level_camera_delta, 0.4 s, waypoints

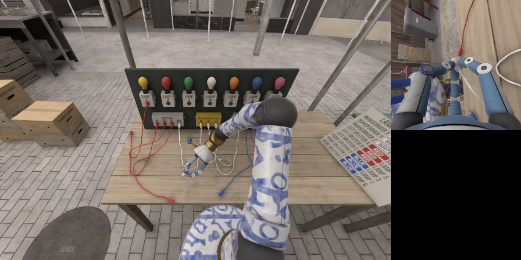R -37 646 353, -66 55 -51, 44 83 33, 10, tips 0 -10 146, 14 5 147, -14 5 147. Base. Head 0 46. Camera 774, 0 72 70, 100 0 0

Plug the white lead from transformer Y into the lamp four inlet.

R480503585500552501490t500502499i492499497m509498497 B500500500 E499500
